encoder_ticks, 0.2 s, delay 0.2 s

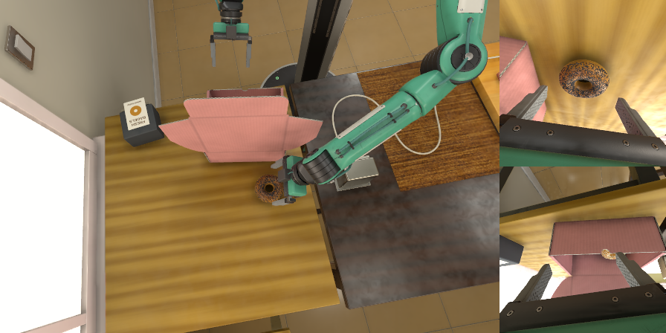R joints -8 36 -24 135 11 -68 15, 447 -200 1030, 65 21 -73, -43 89 -13, 103. L joints 64 21 -85 54 94 -48 -42, 759 93 951, 20 -46 -86, 91 41 -1, 110. Torso joints 856. Base. Camera 972 141 1782, -27 -17 -95, -40 91 -5
1953,2461,1772,3584,2179,1270,2220,103,2775,2284,1086,2657,3112,1503,1566,110,856,0,0,2048

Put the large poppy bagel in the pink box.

1952,2462,1773,3583,2179,1271,2220,103,2713,2229,1155,2538,3174,1530,1393,110,856,0,0,2048
